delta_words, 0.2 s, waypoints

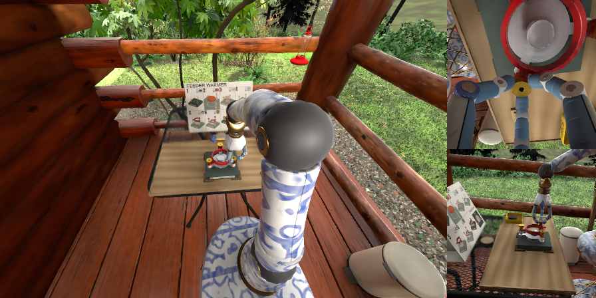R 49 535 448, 1 100 1, 54 -1 84, 21, tips 0 -18 145, 17 8 146, -15 10 146. Camera 1379, 0 73 69, 100 0 0

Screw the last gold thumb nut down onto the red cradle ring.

R near 1 cw 56 tipleft 1 close 14t500507498i489496495m508492495
